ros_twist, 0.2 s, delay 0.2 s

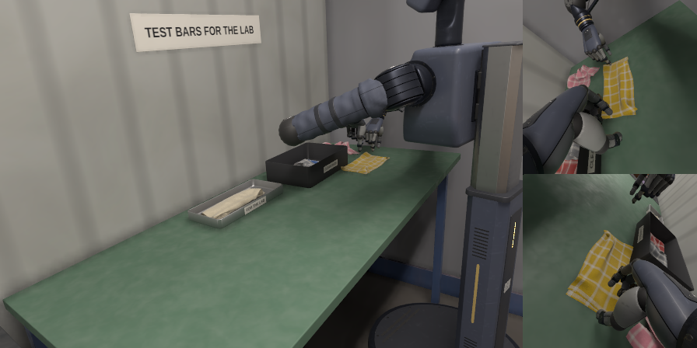R 518 -332 51, -1 1 -100, -18 98 1, 29, tips 15 16 124, 15 77 125, 6 43 74, -10 40 66, -22 39 59. L 402 -59 133, 0 0 -100, -53 85 0, 20, tips 15 -23 124, 15 -72 126, 7 -43 74, -10 -41 66, -22 -39 60. Base. Camera -492 1146 530, 75 -58 -31, -63 -77 -9

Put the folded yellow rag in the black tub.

right_twist: {linear: {x: 0.002, y: 0.001, z: -0.055}, angular: {x: 0.00, y: 0.00, z: 0.00}}
right_gripper: {position: 0.029}
right_thumb: {thumb_x: 0.000, thumb_y: 0.000, thumb_z: 0.000}
right_index: {index_x: 0.000, index_y: 0.000, index_z: 0.000}
right_middle: {middle_x: 0.000, middle_y: 0.000, middle_z: 0.000}
right_ring: {ring_x: 0.000, ring_y: 0.000, ring_z: 0.000}
right_little: {little_x: 0.000, little_y: 0.000, little_z: 0.000}
left_twist: {linear: {x: 0.000, y: 0.000, z: 0.000}, angular: {x: 0.00, y: 0.00, z: 0.00}}
left_gripper: {position: 0.020}
left_thumb: {thumb_x: 0.000, thumb_y: 0.000, thumb_z: 0.000}
left_index: {index_x: 0.000, index_y: 0.000, index_z: 0.000}
left_middle: {middle_x: 0.000, middle_y: 0.000, middle_z: 0.000}
left_ring: {ring_x: 0.000, ring_y: 0.000, ring_z: 0.000}
left_little: {little_x: 0.000, little_y: 0.000, little_z: 0.000}
cmd_vel: {linear: {x: 0.000, y: 0.000}, angular: {z: 0.00}}
